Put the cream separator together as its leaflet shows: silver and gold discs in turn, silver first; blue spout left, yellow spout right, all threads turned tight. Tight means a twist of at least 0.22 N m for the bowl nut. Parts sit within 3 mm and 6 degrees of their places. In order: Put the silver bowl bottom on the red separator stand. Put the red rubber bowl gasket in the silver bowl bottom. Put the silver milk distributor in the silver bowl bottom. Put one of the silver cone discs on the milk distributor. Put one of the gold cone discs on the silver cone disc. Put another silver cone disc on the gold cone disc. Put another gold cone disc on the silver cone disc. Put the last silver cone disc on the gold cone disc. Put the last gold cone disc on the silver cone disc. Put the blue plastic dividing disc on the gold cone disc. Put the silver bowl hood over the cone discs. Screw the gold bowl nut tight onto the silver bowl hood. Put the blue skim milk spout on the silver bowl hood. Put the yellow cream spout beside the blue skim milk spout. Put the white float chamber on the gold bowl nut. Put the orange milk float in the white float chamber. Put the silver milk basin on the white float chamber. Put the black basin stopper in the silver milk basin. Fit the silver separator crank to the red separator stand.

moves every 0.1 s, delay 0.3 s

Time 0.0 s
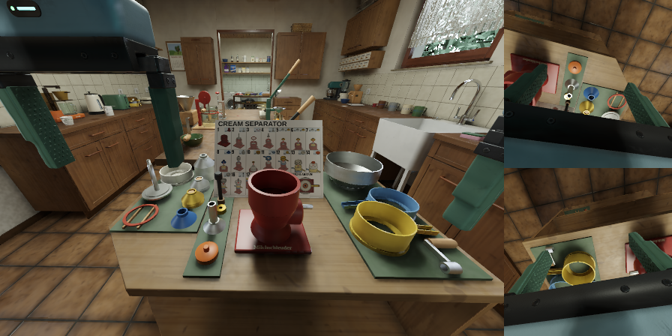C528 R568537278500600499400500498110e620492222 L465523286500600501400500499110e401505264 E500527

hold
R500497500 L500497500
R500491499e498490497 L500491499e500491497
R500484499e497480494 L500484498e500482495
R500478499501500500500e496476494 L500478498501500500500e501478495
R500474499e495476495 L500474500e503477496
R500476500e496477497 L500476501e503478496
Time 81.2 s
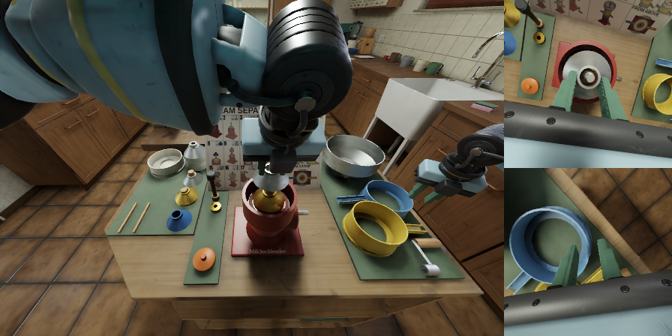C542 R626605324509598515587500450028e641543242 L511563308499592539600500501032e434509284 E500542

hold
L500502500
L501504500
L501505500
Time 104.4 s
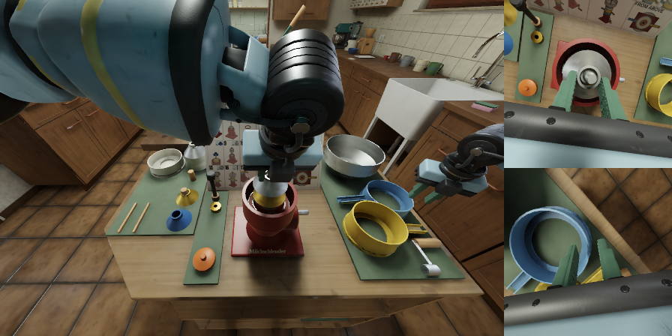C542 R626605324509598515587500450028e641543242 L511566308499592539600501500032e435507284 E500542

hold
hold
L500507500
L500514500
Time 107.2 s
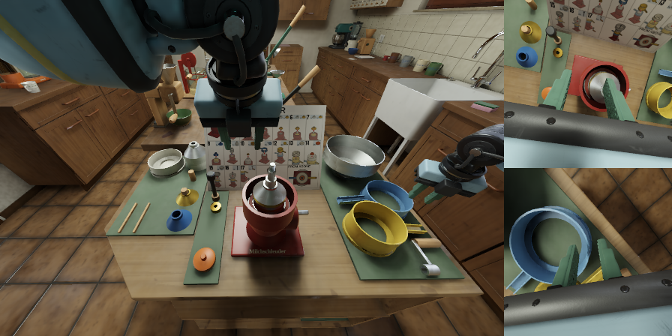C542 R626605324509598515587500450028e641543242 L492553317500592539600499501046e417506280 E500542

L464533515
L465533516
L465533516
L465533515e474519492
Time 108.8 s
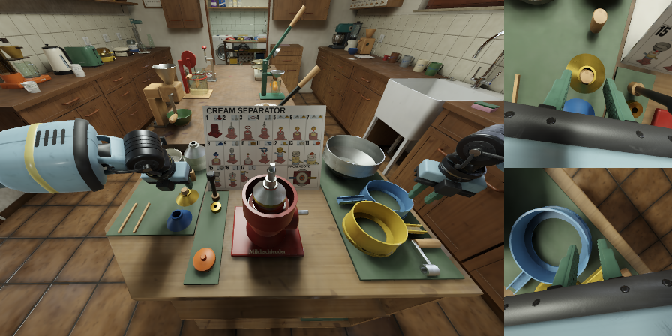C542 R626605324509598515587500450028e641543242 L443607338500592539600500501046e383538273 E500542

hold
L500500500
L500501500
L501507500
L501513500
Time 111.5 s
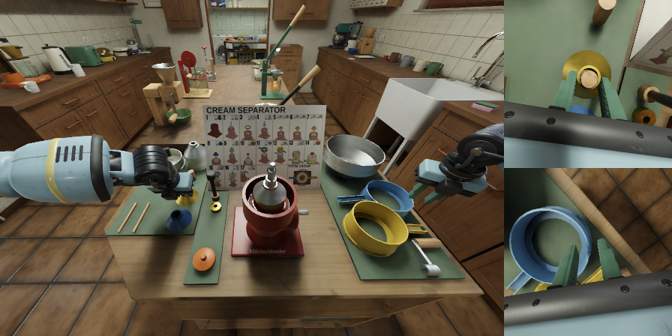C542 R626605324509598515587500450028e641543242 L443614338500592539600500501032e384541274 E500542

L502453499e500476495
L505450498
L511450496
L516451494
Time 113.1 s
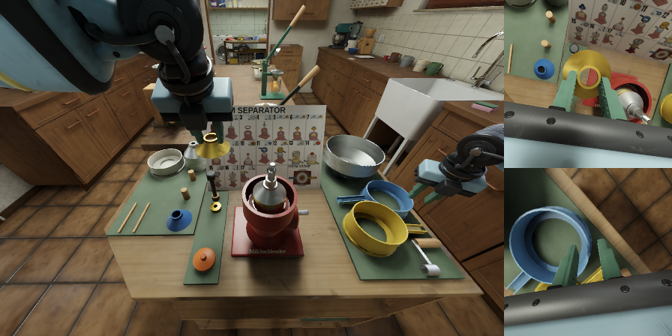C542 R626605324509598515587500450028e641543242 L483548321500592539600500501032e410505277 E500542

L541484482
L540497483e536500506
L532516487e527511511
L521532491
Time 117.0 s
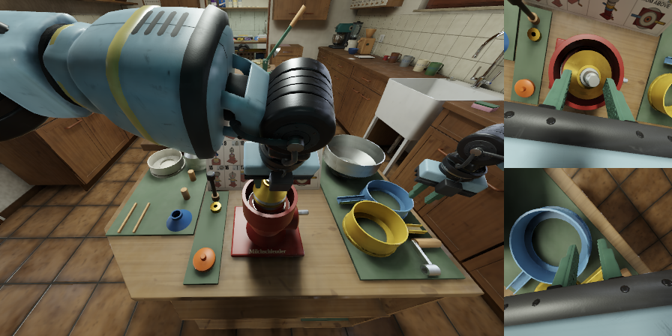C542 R626605324509598515587500450028e641543242 L511570308499592539600500500046e435511286 E500542

L499462500
L496454501e497479488
L491453501
L480467502
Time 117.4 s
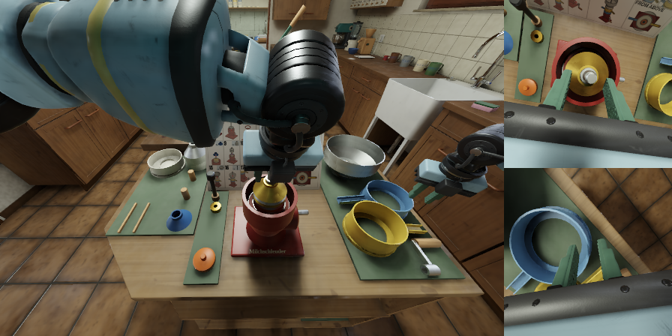C542 R626605324509598515587500450028e641543242 L511561308499592539600500500046e434507283 E500542

L468487504
L460509506500499500500
L458525506
L459534505
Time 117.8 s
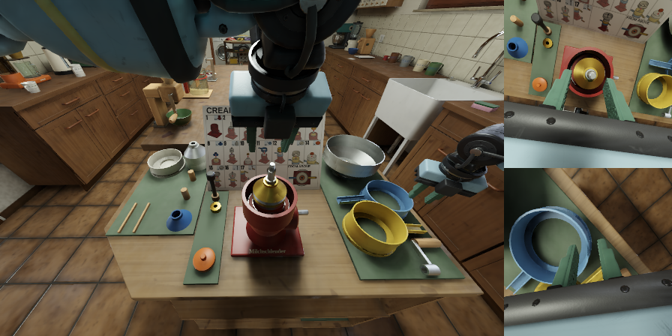C542 R626605324509598515587500450028e641543242 L504545309500592539600500500046e426501279 E500542

L461537504
L461537504e462520495
L461537504e463520492
L461536504e464523491
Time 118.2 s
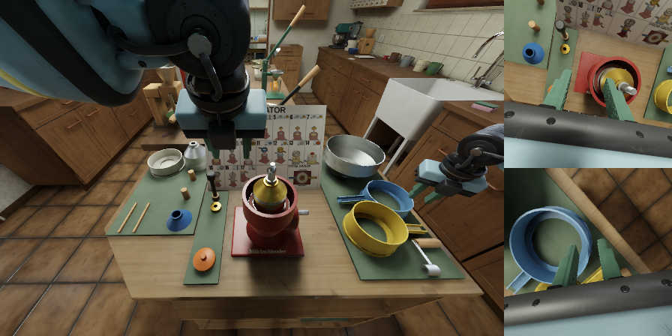C542 R626605324509598515587500450028e641543242 L486556311499592539600500501046e409510279 E500542

L462537504e464524489
L462537505
L462537504
L463538504
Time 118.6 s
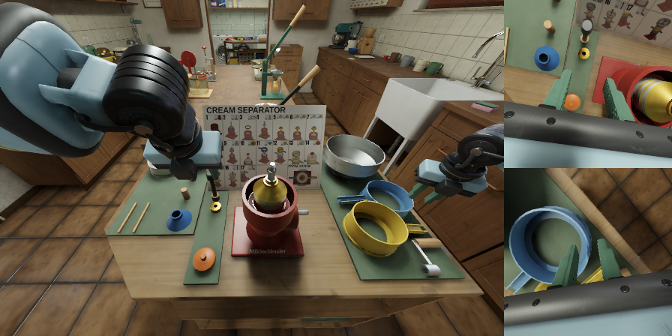C542 R626605324509598515587500450028e641543242 L469572313499592539600500501046e393519275 E500542

L465539504
L470540503e478523485
L475539502500500499500e484519487
L484530501
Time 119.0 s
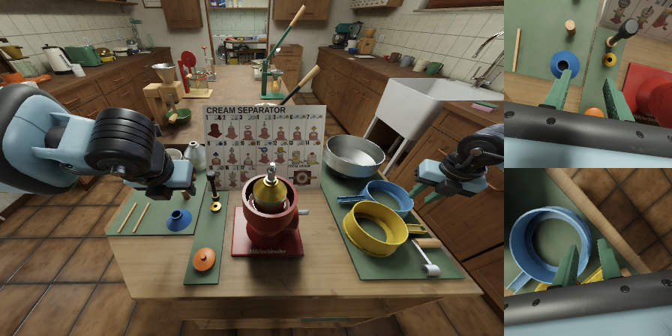C542 R626605324509598515587500450028e641543242 L453589315499592539600500501046e380531268 E500542

L492520501
L498512501
L499509500
hold
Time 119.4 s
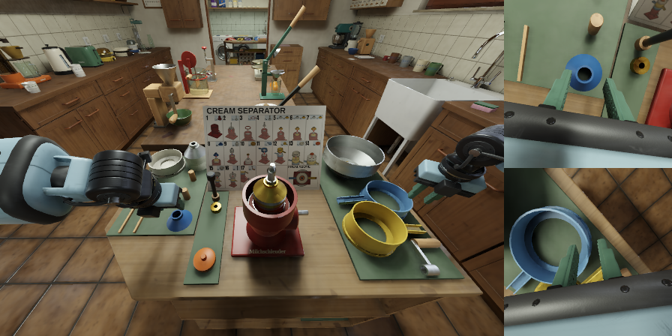C542 R626605324509598515587500450028e641543242 L443604316500592539600500501046e375538264 E500542

hold
L500500500
hold
L501501500
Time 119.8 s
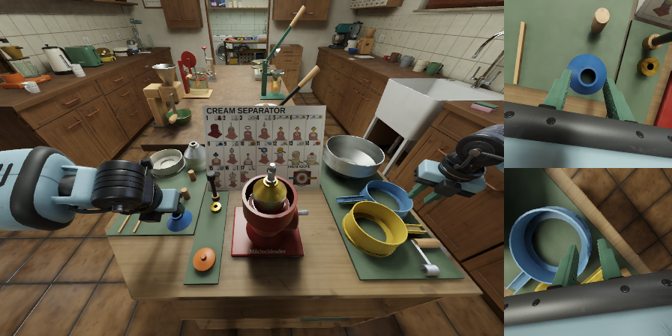C542 R626605324509598515587500450028e641543242 L443607316500592539600500501046e374540264 E500542

L501507499
L502513499
L501514500
L500513500
L500510500
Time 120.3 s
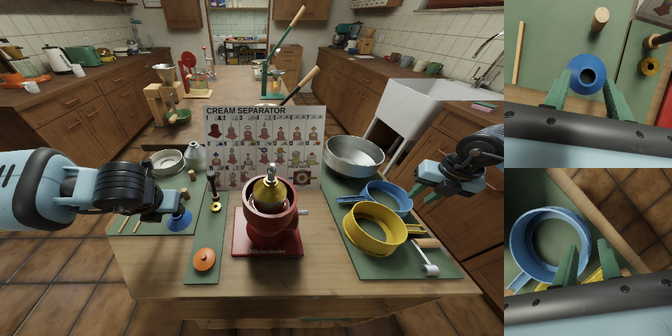C542 R626605324509598515587500450028e641543242 L443610316500592539600500501046e375541265 E500542

L500508499
hold
hold
hold
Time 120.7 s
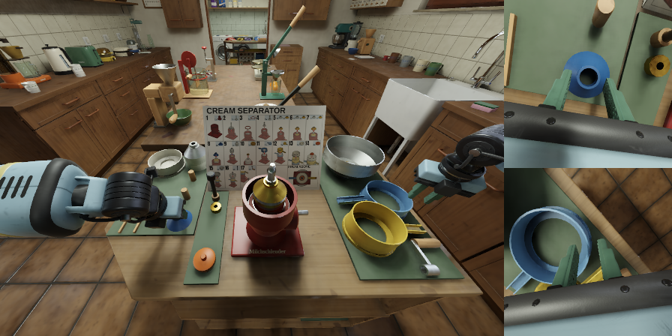C542 R626605324509598515587500450028e641543242 L443615316500592539600500501046e375544266 E500542

L500500500500500500494
hold
L500500500500500500494
hold
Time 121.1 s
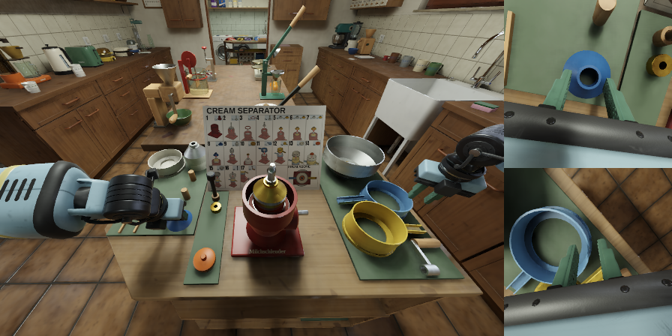C542 R626605324509598515587500450028e641543242 L443615316500592539600500501041e375544266 E500542

L500500500500500500494
hold
L500500500500500500494
hold
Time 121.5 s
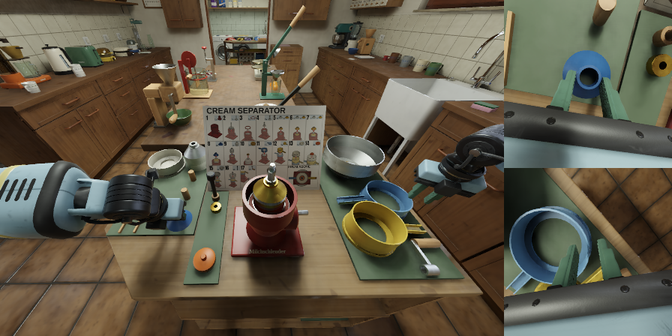C542 R626605324509598515587500450028e641543242 L443615316500592539600500501033e375544266 E500542

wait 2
L501488500e501491500
L503474500e502484500
L507462500e502480501
L511455499e505478501
L517452499e509476505
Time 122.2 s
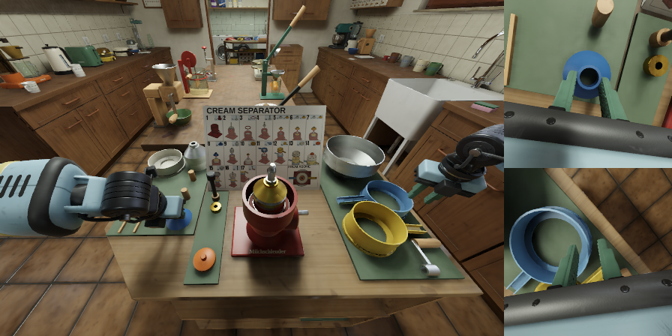C542 R626605324509598515587500450028e641543242 L444609316500592539600500501033e375540265 E500542

L522454498e515475509
L526456498
L530460497
L533462496
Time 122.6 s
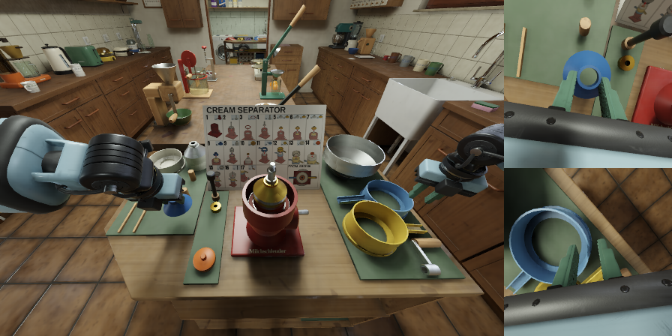C542 R626605324509598515587500450028e641543242 L451589315500592540600499501033e379530268 E500542

L535463496500500501500
L536464496e532474512
L537464497e533473509
L537464497
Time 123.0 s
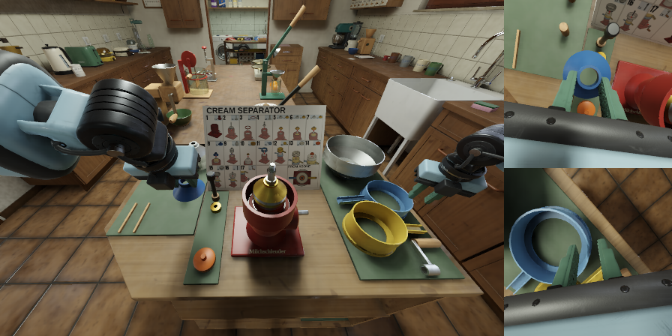C542 R626605324509598515587500450028e641543242 L465572313499592539600500501033e391519274 E500542

L536464496
L536464496
L536464496
L537465496
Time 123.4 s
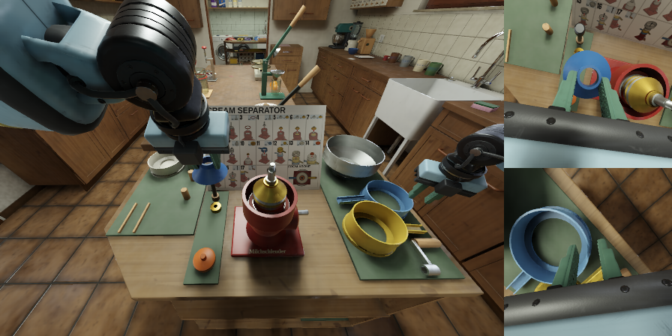C542 R626605324509598515587500450028e641543242 L481556312499592539600501501033e406508277 E500542

L538468496
L538478496e538484497
L537492496
L528513497
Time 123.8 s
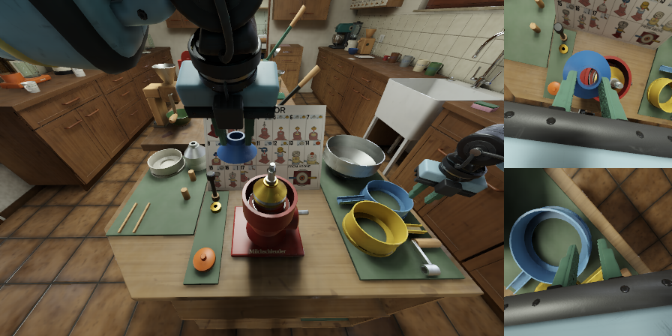C542 R626605324509598515587500450028e641543242 L498540310499592539600500501033e423500278 E500542

L518530498
L508534499
L502530500
L500526500
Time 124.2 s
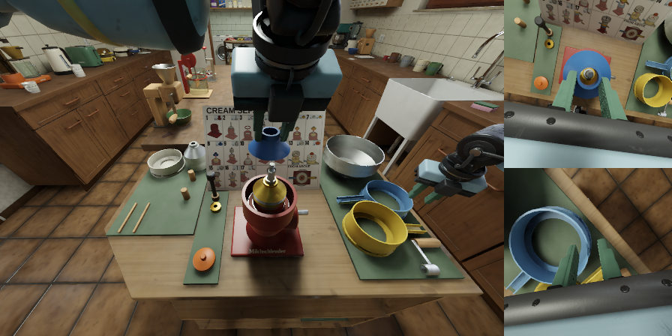C542 R626605324509598515587500450028e641543242 L510545308499592539600501501033e434500279 E500542

L500525500500501500500
L500523500
L500519500
L500513500
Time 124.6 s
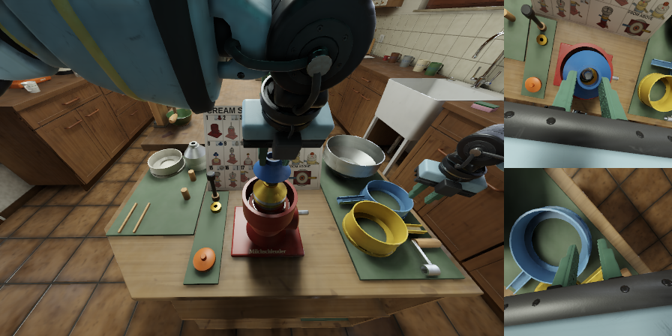C542 R626605324509598515587500450028e641543242 L511557308499592539600501501033e435505282 E500542

L500509499
L500505499
hold
hold
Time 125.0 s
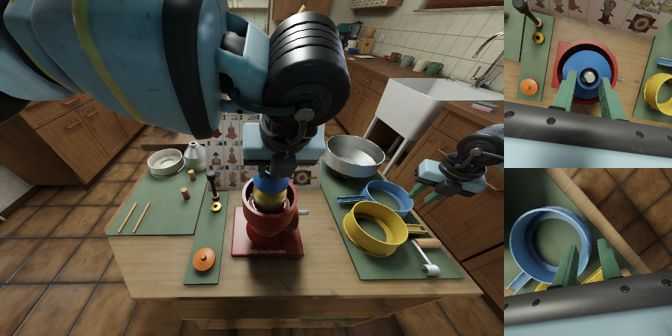C542 R626605324509598515587500450028e641543242 L511563308499592539600500500033e435508284 E500542

L500502501
L500504501
L500505501500500499500
L500506500
L500506500
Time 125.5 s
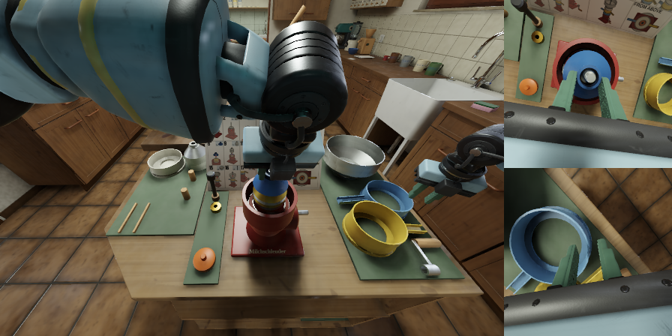C542 R626605324509598515587500450028e641543242 L511564308499592539600500500033e435508284 E500542

L500506500
hold
hold
hold
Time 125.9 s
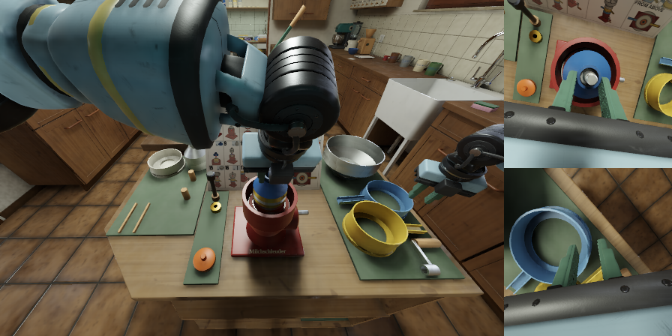C542 R626605324509598515587500450028e641543242 L511567308500592539600500500033e435510285 E500542

L500501500500500500514
hold
hold
hold
L500496500
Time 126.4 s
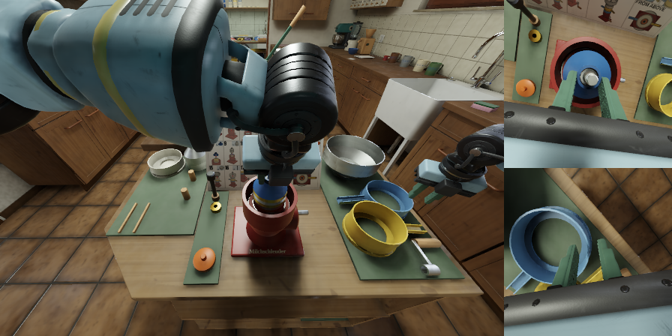C542 R626605324509598515587500450028e641543242 L511568308500592539600500500042e434510285 E500542

L500489500
L500479500
L498467500500502500500e497484491
L492460499500504500500
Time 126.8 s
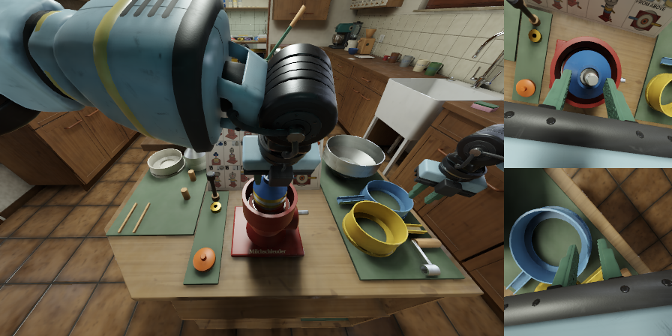C542 R626605324509598515587500450028e641543242 L511566308500592539600500500047e434509284 E500542

L482458498500505500500
L470470497500506500500
L458491496500507500500
L453509500500507500500
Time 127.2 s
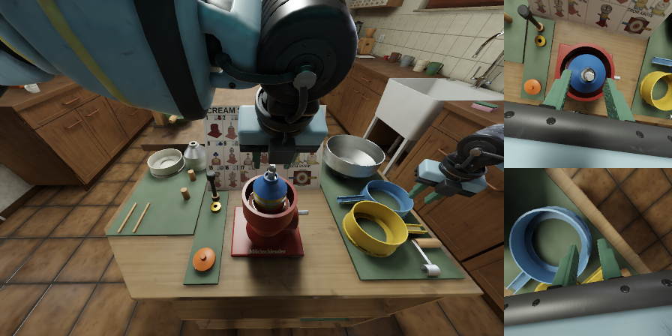C542 R626605324509598515587500450028e641543242 L508552308502592539600500496047e429502280 E500542

L453519507500507500500
L457522517500506500500e456521493
L461520527500506500500
L465517534499507501500
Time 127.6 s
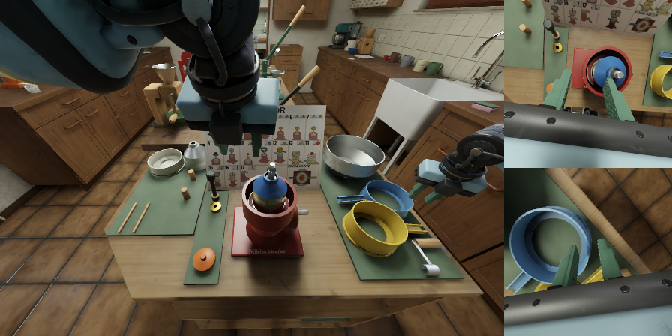C542 R626605324509598515587500450028e641543242 L490549308506592539599499486047e408507278 E500542

L469516539499507500500
L472515543500506500500
L474514545501506500500
L476512546501507500500e495514502
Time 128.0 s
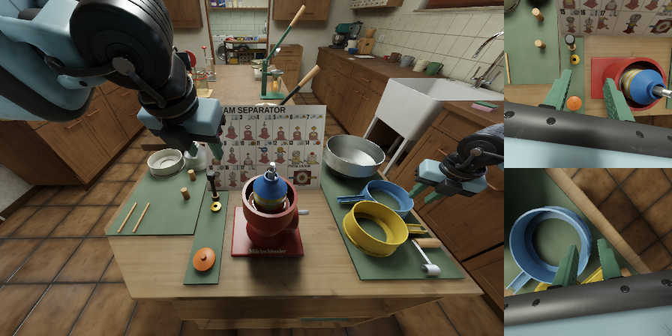C542 R626605324509598515587500450028e641543242 L474557320510592538597500476047e395517275 E500542

L478511546501507500500e500511504
L480510547501507500500e506511508
L481510548500507500500
L481510548500506500500
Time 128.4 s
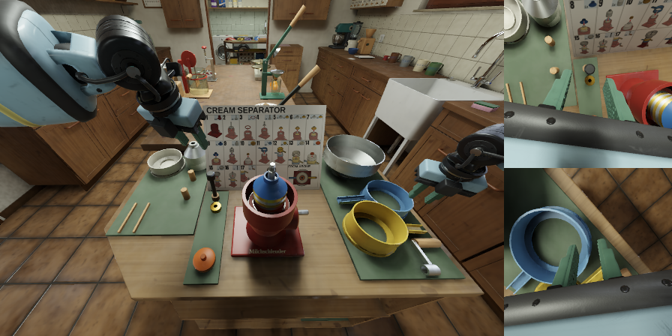C542 R626605324509598515587500450028e641543242 L462563340514592537594500466047e392524277 E500542

L481510548501506499500
L482512546501506499500
L483515544501506500500
L485518540501506500500
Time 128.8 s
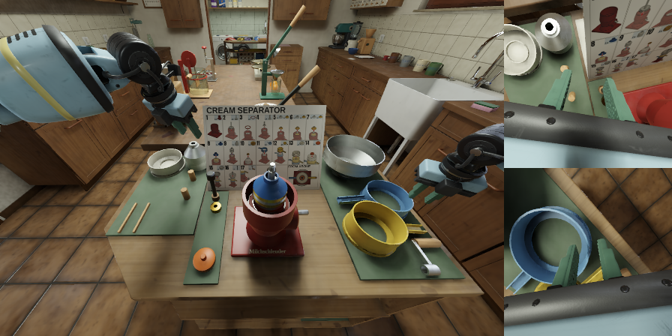C542 R626605324509598515587500450028e641543242 L453568361517592535590500457047e398530282 E500542

L488524534501506500500
L491528527501506500500
L495526517501504500500
L498521509501502500500
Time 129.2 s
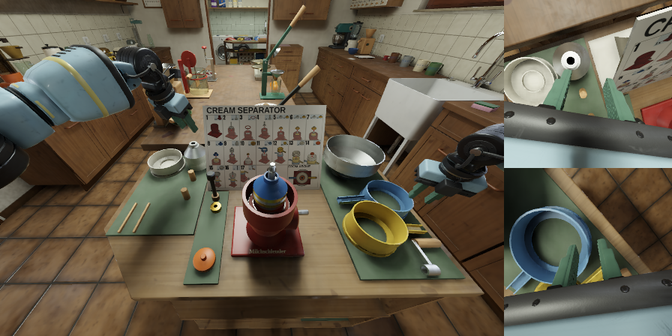C542 R626605324509598515587500450028e641543242 L445576379521592534586499449047e412537289 E500542

L500514504
L502509501
hold
L500501500
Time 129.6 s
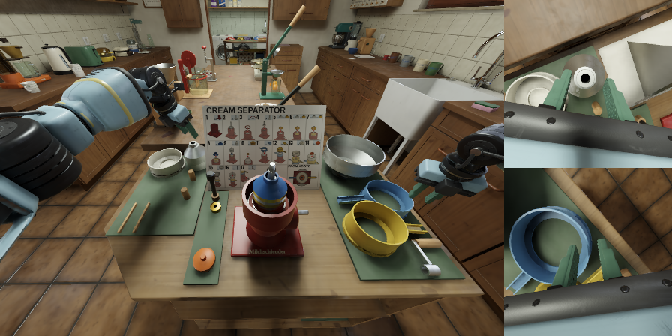C542 R626605324509598515587500450028e641543242 L442587386523592533583500444047e419542291 E500542

hold
hold
L501509500500501500500
L500518500
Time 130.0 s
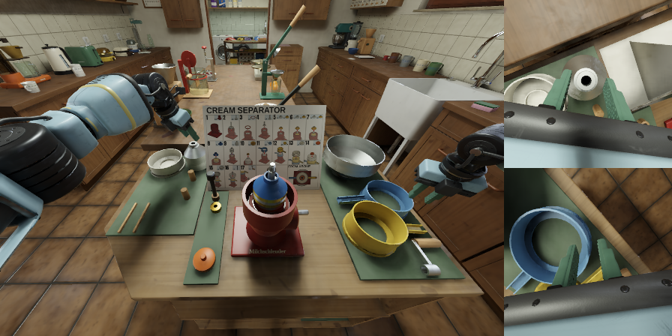C542 R626605324509598515587500450028e641543242 L442588386523591533583500444047e418543291 E500542

L500519500
L500512500
L500505500
hold
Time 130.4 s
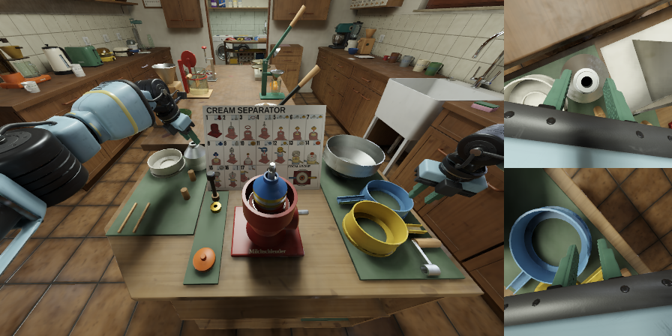C542 R626605324509598515587500450028e641543242 L442594386523592533582500443047e418546291 E500542

hold
L500500500500500500460
L500500500500500500460
L500500500501500500460
hold
